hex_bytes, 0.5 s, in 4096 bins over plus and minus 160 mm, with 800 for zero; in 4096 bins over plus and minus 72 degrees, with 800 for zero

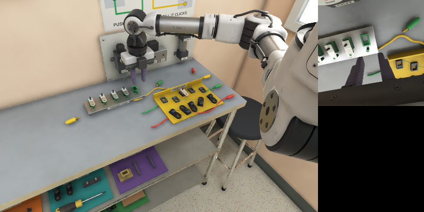R -65 472 635, 0 100 1, 87 0 49, 30. Base. Camera 561, 2 69 72, 100 -3 0

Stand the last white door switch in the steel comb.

541DDC80A800800800BB1800800800
